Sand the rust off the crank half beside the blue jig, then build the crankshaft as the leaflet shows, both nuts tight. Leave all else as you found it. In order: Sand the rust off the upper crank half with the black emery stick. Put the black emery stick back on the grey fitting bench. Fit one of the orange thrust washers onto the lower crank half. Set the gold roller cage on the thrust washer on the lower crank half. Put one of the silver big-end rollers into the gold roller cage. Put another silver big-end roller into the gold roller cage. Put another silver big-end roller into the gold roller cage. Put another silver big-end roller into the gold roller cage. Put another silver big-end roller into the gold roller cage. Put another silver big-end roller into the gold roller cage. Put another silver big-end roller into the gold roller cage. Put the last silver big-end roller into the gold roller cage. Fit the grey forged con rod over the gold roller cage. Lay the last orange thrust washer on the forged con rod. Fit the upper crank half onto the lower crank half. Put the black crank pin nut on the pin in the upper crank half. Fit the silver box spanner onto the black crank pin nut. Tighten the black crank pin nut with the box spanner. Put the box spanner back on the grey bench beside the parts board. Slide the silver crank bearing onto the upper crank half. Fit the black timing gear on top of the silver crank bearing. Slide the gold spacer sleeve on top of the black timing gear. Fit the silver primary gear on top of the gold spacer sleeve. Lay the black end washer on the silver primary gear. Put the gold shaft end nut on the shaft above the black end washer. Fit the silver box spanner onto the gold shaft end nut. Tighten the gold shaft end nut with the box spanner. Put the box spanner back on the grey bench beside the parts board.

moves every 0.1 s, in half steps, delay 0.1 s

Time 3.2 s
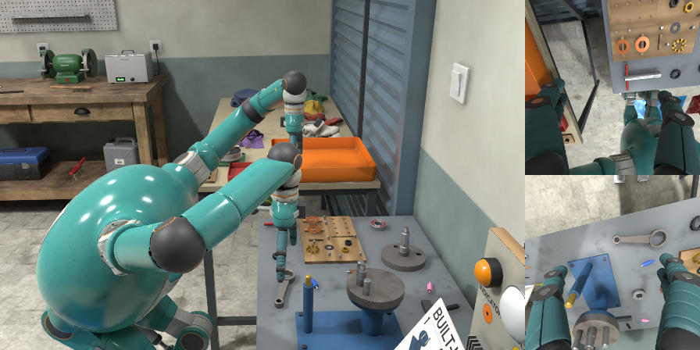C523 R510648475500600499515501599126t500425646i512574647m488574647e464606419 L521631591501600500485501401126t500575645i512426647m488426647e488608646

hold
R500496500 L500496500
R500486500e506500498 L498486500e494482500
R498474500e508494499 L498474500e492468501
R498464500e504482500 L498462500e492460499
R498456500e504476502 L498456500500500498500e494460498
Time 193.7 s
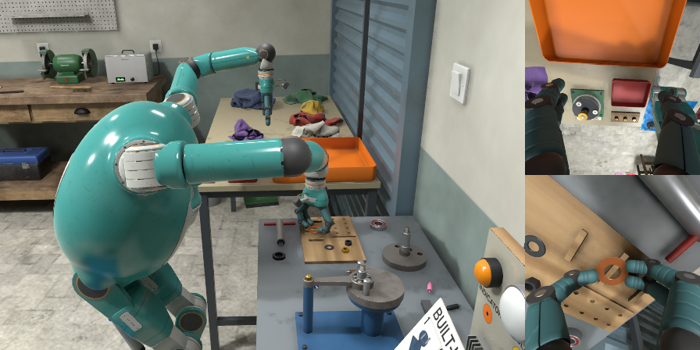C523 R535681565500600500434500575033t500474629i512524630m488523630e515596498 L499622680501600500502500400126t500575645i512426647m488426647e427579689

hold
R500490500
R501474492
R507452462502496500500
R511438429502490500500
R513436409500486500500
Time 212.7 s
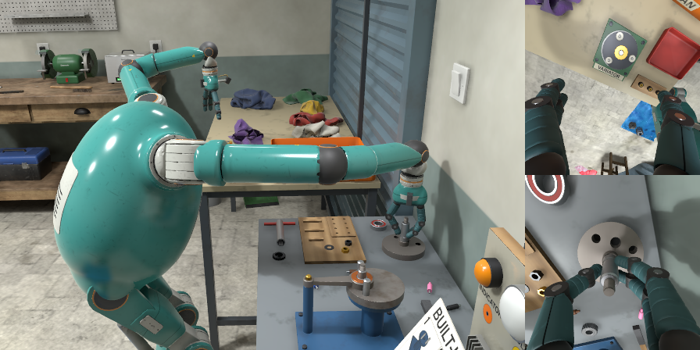C523 R597669540500600500595500470014t500479645i512511647m488508647e536602499 L445622701501600501540500409126t500575645i512426647m488426647e374579683

Rt500528486i500477488
Rt500526488m500481491
Rt500520492i500482492m500486494
Rm500487494
hold
R500498502t500520491
R500496502
R500494502t500521490i500481491m500485493
R500490502t500524488i500479489m500483491
R500488502t500527486i500476488m500481490
R500486502t500528485i500475487m500480489
R500482502
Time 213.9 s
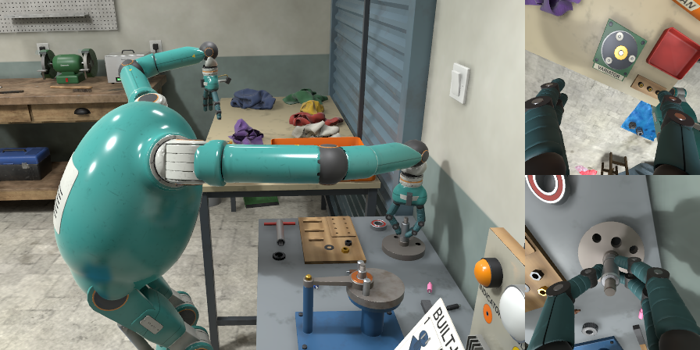C523 R597669540500600500596500471010t500481645i512510647m488506646e536601499 L445622701500600501540500408126t500575645i512426647m488426647e374579683

R500478500
R500474500
R498476500
R498480500
hold
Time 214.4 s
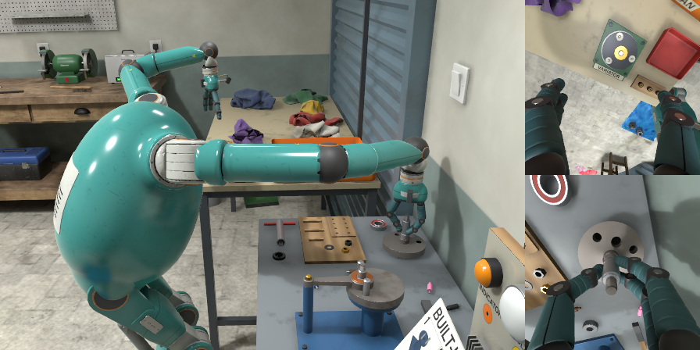C523 R597667541500600500596500470009t500482644i512511647m488506646e536600499 L445621701501600501540500409126t500575645i512426647m488426647e374579683

R498476500
hold
Rt500527486i500475487m500479489
R498490500
R498488500500502500500
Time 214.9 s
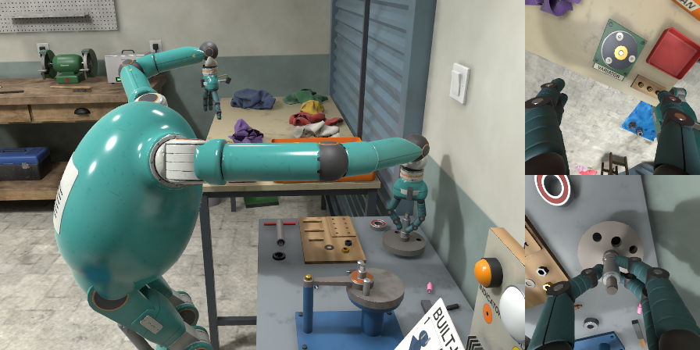C523 R597665541500600500596500470009t500482644i512511647m488506646e535599498 L445622701500600501540500409126t500575645i512426647m488426647e374579683

R496482496500508500500
R493472487502516500500
R488460477502530500500
R482454467500542500500
R479452462500552500500
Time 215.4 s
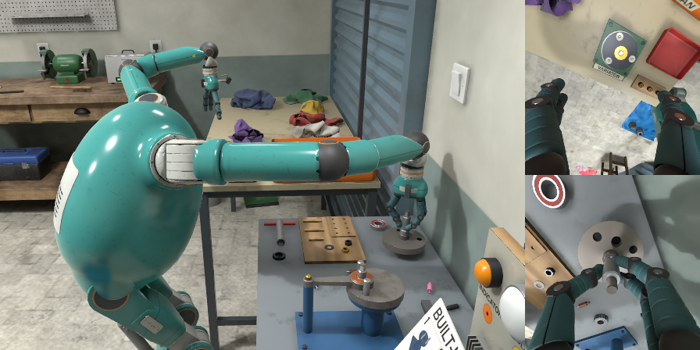C523 R596661537500600500589500454009t500482644i512511648m488505646e535597494 L445622701500600501540500409126t500575645i512426647m488426647e374579683

R479454460500560500500
R481456460500564500500
R481460462500564500500
R481462462502564502500e485474461
R481464464502564502500e485478463
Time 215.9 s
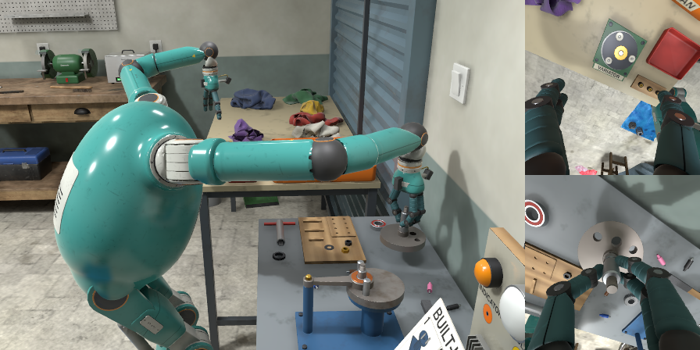C523 R591653526501600500551499414009t500482644i512511648m488505646e532591481 L445622701500600501540500409126t500575645i512426647m488426647e374579683

R482466467500564500500e485482465
R480470466498564500500e486484469
R482464469500564500500e482478469
R482466469500564500500e484480471
R482472469500564500500e484484473
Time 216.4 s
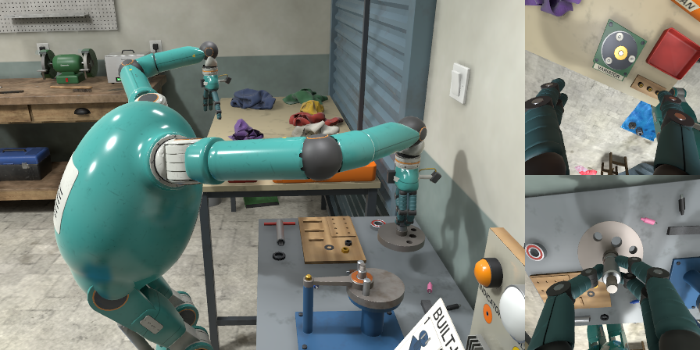C523 R586646517500600499493499400009t500482644i512512648m488505646e527587472 L445621701501600501540500409126t500575645i512426647m488426647e374579683

R484470469500564500500e484488473
R484466469500562500500e482482475
R484468469500562500500e484484477
R484470471500564500500e484488477
R484470471500564500500e480488474
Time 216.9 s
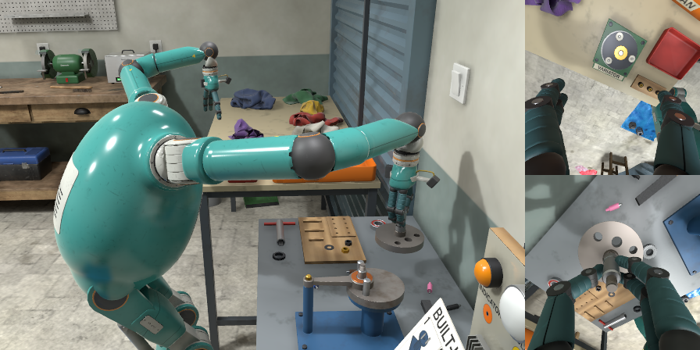C523 R582642508500600499438499422009t500482644i512512648m488505646e523583464 L445622701500600501540500408126t500575645i512426647m488426647e374579683

R484470469500564500500e482486477
R482470469500564500500e480484476
R482470469500564500500
R482470469500562500500
R484468469500562502500
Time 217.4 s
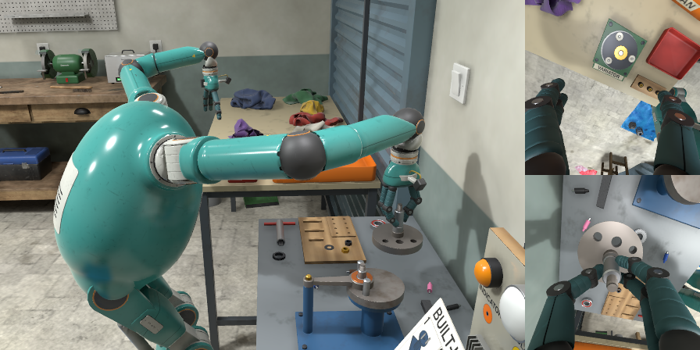C523 R578637500499600499404499471009t500482644i512512648m488505646e518580458 L445622701500600501540500409126t500575645i512426647m488426647e374579683

R484468469500564502500
R482468467500564500500
R480468466500564500500
R481466464500564500500
R481466462500564500500
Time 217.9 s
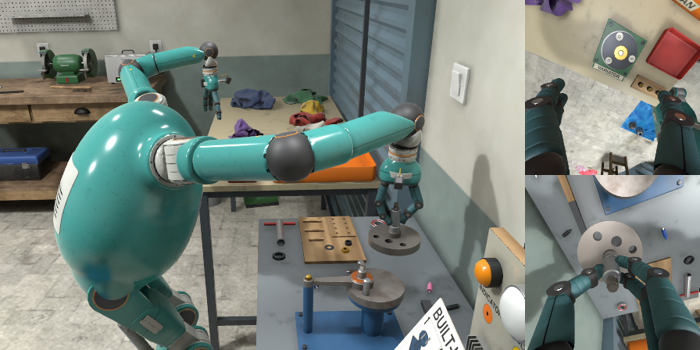C523 R574631490498600500405498530009t500482644i512512648m488504646e512579452 L445622701500600501540500408126t500575645i512426647m488426647e374579683

R481464462500564500500
R479464460500562502500
R477462458500560502500
R477462458500556500500
R481464462498546500500
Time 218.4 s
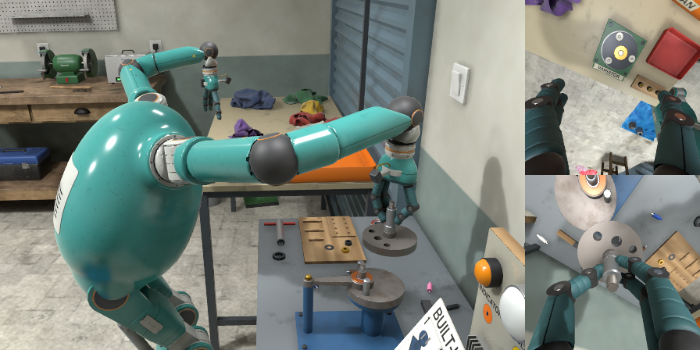C523 R568625479498600502437497578008t500482644i512512648m488504646e505577445 L445622701500600501540500409126t500575645i512426647m488426647e374579683

R482468469498536500500
R488474477500526500500
R491478483500516500500i500473485m500485491
R495482492500508500500
Rm500488492
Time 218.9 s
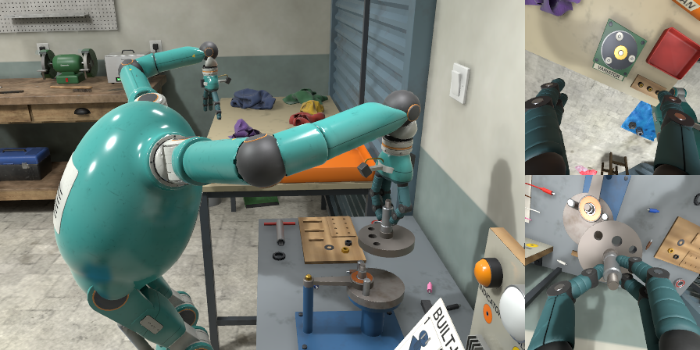C523 R565621472498600502460497591006t500483644i512513648m488501644e499577441 L445622701500600501540500409126t500575645i512426647m488426647e374579683

hold
hold
hold
hold
R496488504i500471484m500489493
R496486504
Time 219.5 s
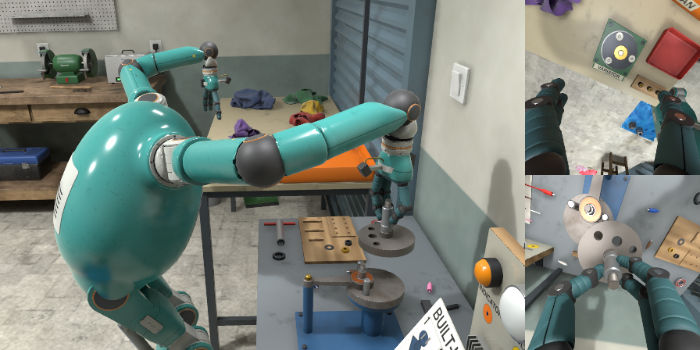C523 R565620472498600502460497592006t500483644i512513648m488501644e499576441 L445622701500600501540500409126t500575645i512426647m488426647e374579683

R496486502
hold
hold
R494488494
R491488487i500471483m500490494
